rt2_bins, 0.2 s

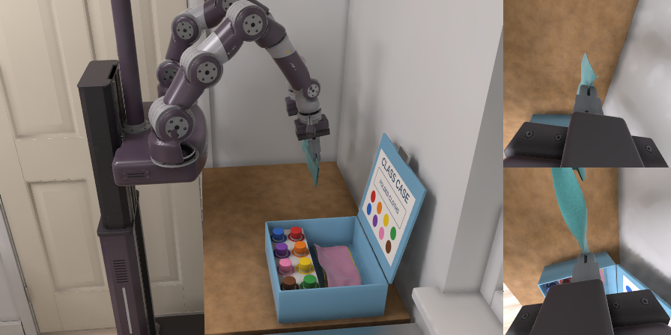R 477 -80 252, 17 0 -99, 99 0 17, 2. L 476 92 255, 18 0 -98, 98 0 18, 3. Base. Camera 155 -1471 1009, 8 87 -49, 100 -10 -1

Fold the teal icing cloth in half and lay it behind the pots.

0 128 128 128 128 128 128 240 128 128 128 128 128 128 240 128 128 128
